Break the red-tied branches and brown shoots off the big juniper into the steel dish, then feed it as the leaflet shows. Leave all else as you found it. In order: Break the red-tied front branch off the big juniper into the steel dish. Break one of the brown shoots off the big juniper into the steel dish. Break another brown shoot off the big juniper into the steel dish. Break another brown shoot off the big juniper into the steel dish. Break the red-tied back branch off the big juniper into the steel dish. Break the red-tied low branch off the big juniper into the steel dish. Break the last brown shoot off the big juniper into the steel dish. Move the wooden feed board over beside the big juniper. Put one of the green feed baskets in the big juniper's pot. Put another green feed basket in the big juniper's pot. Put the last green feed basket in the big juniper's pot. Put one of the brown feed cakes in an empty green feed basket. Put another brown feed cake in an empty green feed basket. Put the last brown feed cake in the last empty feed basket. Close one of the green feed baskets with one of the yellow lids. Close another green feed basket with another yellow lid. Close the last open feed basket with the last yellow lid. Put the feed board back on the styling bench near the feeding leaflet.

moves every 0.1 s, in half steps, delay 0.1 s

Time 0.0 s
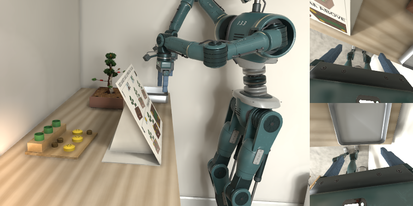C515 R525576692501600500482500598110e558459718 L513577594500600500482501598110e557528534

hold
L510500502
L525500503
L549500507
L574500510
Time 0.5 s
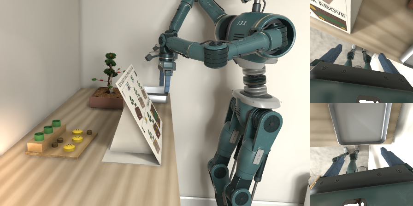C515 R524576692501600500482500598110e558459718 L516577594500600500482501598110e558529533

L590500512
L594500513
L579500512
L557500508
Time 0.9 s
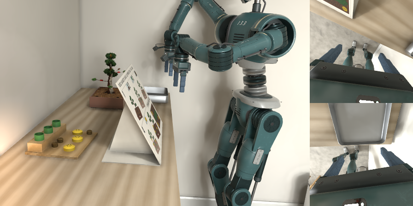C515 R525576692501600500482500598110e558459718 L534577598500600500482500598110e561531529

L533502504
L514502501
L504500501
hold
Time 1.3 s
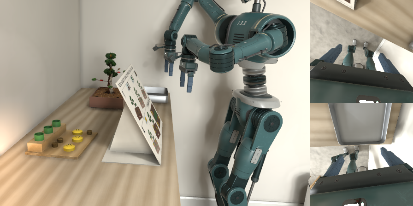C515 R524576692501600500482500598110e558459718 L540577598500600499482501598110e562532528

hold
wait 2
B503503503
B507509507
B512516511
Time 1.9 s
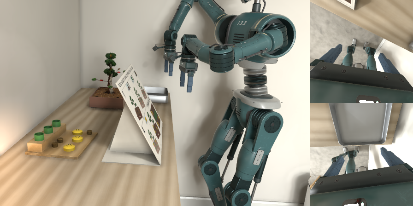C515 R524576691501600500482500598110e557459718 L540577598500600499482501598110e562532527

B517522515
B521527519
B524531522
B526534525
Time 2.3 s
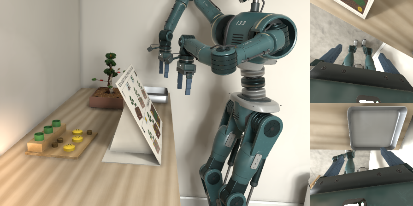C515 R515576675501600500477500597110e549459706 L536577583500600499477501597110e562532516

B527536526
B528537527
B528538527
B528537527
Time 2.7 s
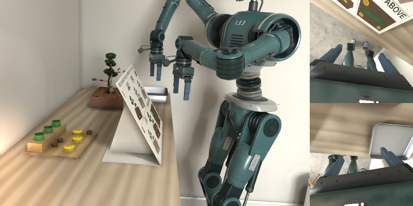C515 R504576650501600501470500595110e535459683 L531577559500600499470501595110e562532495

B526535525
L500500500 B524531523
B521527519
B517522516
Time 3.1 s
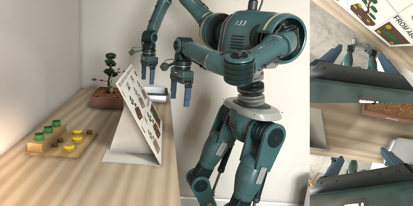C515 R494576623501600501463499593110e521459655 L528577534500600500462500593110e564532470

B513517512
B508510508
hold
hold
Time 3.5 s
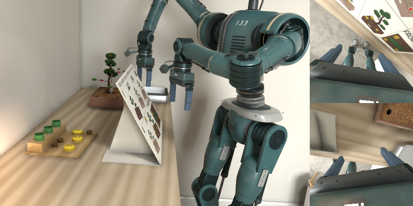C515 R491576614501600501460499592110e518459648 L527577526500600500460500592110e565532463

hold
hold
hold
hold
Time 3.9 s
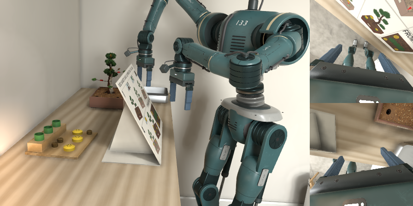C515 R491576614501600501460500592110e518459648 L527577527500600500460501592110e566532463

Re500516528
Re499534556
Re498548570
Re498554570
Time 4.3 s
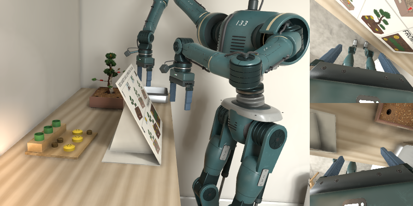C515 R491576614500600501460500592110e518463653 L527577527500600500460501592110e565532463

Re499560566
R502502501e502566561
Re505568558
Re505568552
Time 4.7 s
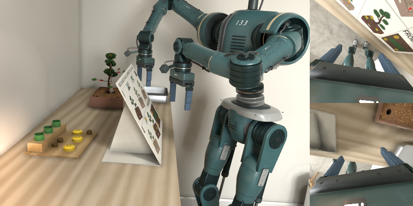C515 R491576614500600501460500592110e517478670 L527577527500600500460501592110e566532463

Re505568543
Re505564536
Re504558527
hold
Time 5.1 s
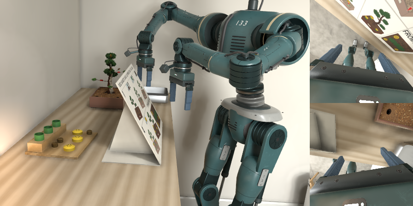C515 R491576614500600501460499592110e518489676 L527577527500600500460501592110e566532463

hold
hold
R495496513499502504460
R487492532496502511460
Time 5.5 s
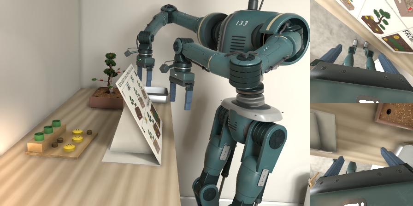C515 R491576614500600501460499592109e518492678 L527577527500600500460501592110e565532463

R477488558492504520460
R470484576491504529460
R466482586489506532460e617652568
R464480587489506532461e619662541
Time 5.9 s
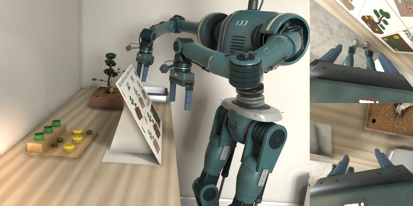C515 R486573627484599494463499593073e532505691 L527577527500600500460500592110e565532463

R463480593491508533500e614640515
R461478592490508535500
R462476597490508535500
R462476597490508535500
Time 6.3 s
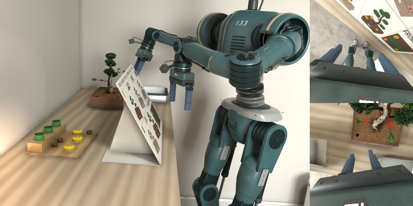C515 R476568648458590486469500595038e560540695 L527577527500600500460500592110e566532463

R464482587492506531500
R465490572493506528500
R471500547495504517500
R478508523498502510500
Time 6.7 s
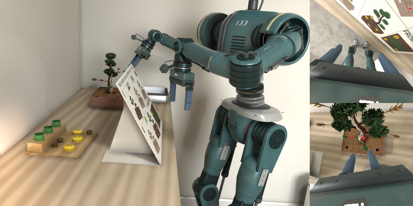C515 R470566662442580484472500596038e568547692 L527577527500600500460501592110e566532463

R487508506
hold
hold
hold
hold
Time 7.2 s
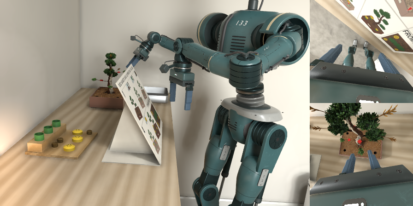C515 R468567663440579483473500596038e568549692 L527577527500600500460501592110e565532463

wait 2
R496504499
R493508497
R484516496
R481524494
R479528494e488494504
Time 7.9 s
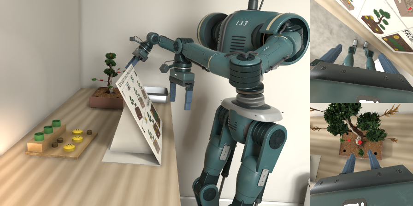C515 R465569662440579483473500596038e567549692 L527577527500600500460501592110e565532463

R479528494e488492504
R483522495
R488516497
hold
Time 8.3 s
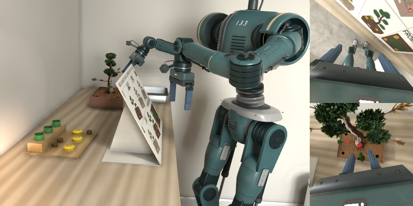C515 R462574661440579483473500596038e564547692 L527577527500600500460501592110e565532463

hold
hold
R500500500500500500462
hold
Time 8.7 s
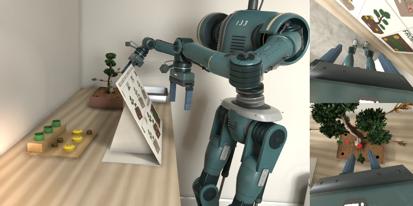C515 R461575661440579483473500596038e564547692 L527577527500600500460501592110e565532463

hold
hold
hold
hold
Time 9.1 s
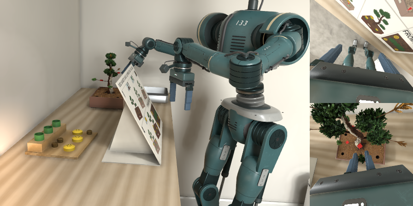C515 R461575661440579483473500596021e564547692 L527577527500600500460501592110e565532463

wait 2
R506500502
R514500503
R529502509498496499500
R547506517497490501500
R570516525499484502500
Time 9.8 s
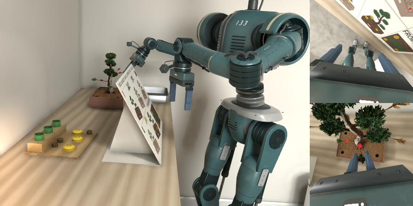C515 R464575662441578482472500596021e567549692 L527577527500600500460501592110e565532463

R586526532501480503500
R592536534502484507500
R592546534500488511500
R586556534496488509500
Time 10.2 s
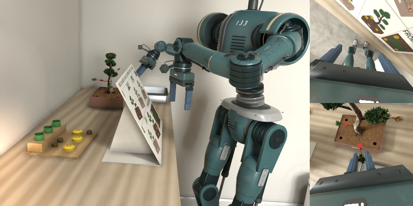C515 R480580669441577475460499592021e586553687 L527577527500600500460501592110e565532463

R579566534493486508500
R569574532493486506500
R560580528496490505500
R542580519
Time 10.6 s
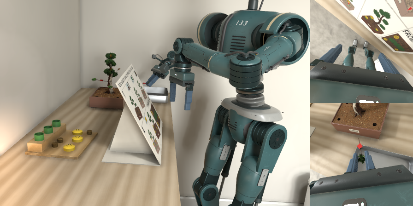C515 R498595677439571466451501587021e605558676 L527577527500600500460501592110e565532463

R526574510
R511558504
R504538501
R500520500
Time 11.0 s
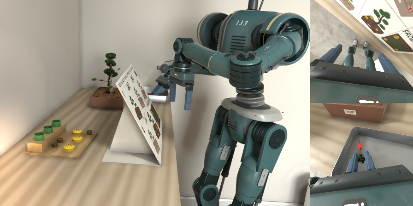C515 R503608679439571465450501587021e606561672 L527577527500600500460501592110e565532463

hold
hold
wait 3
R499498502
hold
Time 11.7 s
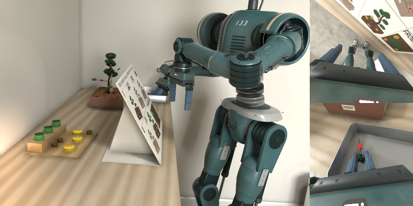C515 R503610679439571465450501587021e606561671 L527577527500600500460501592110e565532463

hold
hold
R500500500500500500512
hold
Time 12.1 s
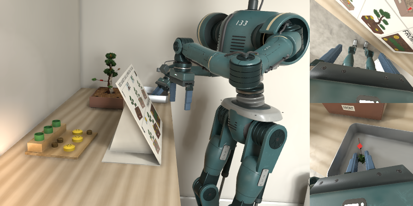C515 R503610679439571465450501587025e606561672 L527577527500600500460501592110e565532463

hold
hold
hold
hold
R500484500
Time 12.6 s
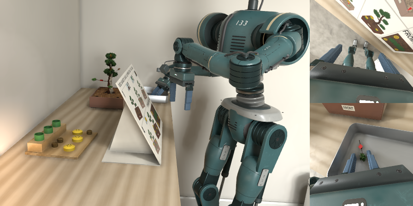C515 R503610679439571465450501587033e606561672 L527577527500600500460501592110e565532463

R498468499502500501500
R491450490506498507500
R480444479512496513500
R468448466518496520500
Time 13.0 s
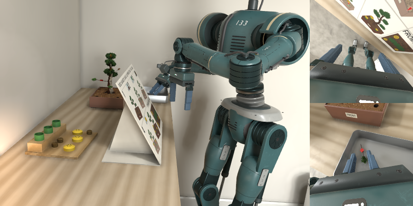C515 R502602678437570466450497586033e607560672 L527577527500600499460501592110e565532463

R457456455524494527500
R453462449527494530500
R452462449527494530500
R453462449525494529500
